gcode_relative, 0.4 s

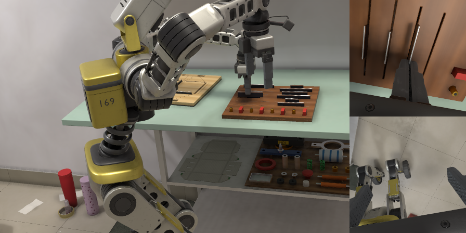R 330 -280 326, 0 0 -100, 0 -100 0, 110. L 502 253 59, 0 0 -100, -57 -82 0, 1. Base. Camera -159 -1466 811, 18 89 -41, 96 -25 -12

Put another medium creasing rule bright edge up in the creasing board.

T2 G91 G1 X-55.8 Y54.2 Z13.2 A0.0 B0.0 C-1.3 S0.0
